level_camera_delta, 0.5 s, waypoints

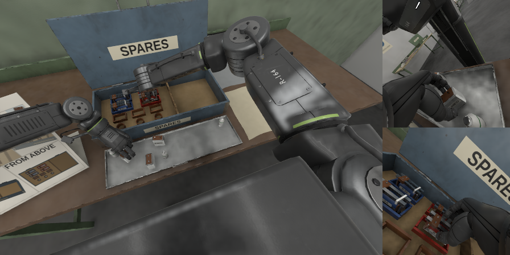R -192 470 468, -7 99 7, -31 -9 95, 21, tips 13 20 105, 20 53 106, 5 54 105, -8 36 47, -18 35 42. L -242 498 199, 5 100 -3, -88 6 48, 39, tips 13 -14 104, 20 -65 106, 5 -65 106, -8 -33 55, -18 -33 50. Base. Head -20 58. Camera 545, 0 85 53, 100 0 0

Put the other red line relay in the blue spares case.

R500508500500500500486t502523493i498486495m500490496r500500500l500500500 L500500500t500500500i500500500m500500500r500500499l500500500 B500500500
